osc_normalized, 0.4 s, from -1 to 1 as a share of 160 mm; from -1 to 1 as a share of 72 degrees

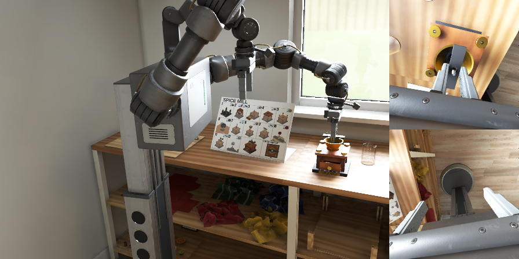R 316 -20 467, 0 0 -100, 0 -100 0, 110. L 627 420 170, 0 0 -100, -17 -99 0, 22. Base. Camera 544 -1212 755, -32 89 -33, 95 31 -6

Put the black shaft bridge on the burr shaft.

[0.000, 0.000, 0.000, 0.000, 0.000, 0.000, -1.00, 0.001, 0.000, -0.055, 0.000, 0.000, 0.000, 1.00, 0.000, 0.000, 0.000]
